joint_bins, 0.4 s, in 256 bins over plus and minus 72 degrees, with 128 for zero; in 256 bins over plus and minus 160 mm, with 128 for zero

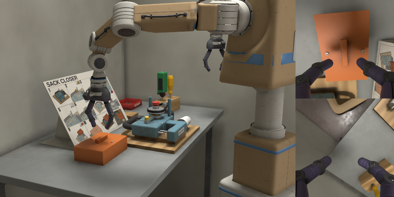R joints 116 20 -122 92 -66 24 99, 430 -215 248, 0 0 -100, 48 88 0, 47, tips 0 -32 146, 0 32 147. L joints 92 48 -121 68 -63 12 -46, 425 472 105, 0 0 -100, 93 37 -1, 42, tips 0 29 146, 0 -29 147. Torso joints 602. Base. Camera -680 1214 512, 73 -65 -23, -67 -75 0

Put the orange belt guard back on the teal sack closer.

128 128 128 128 128 128 128 96 128 128 128 128 128 128 126 128 129 127 129 127 131 84 128 128 128 128 128 128 128 128 128 128
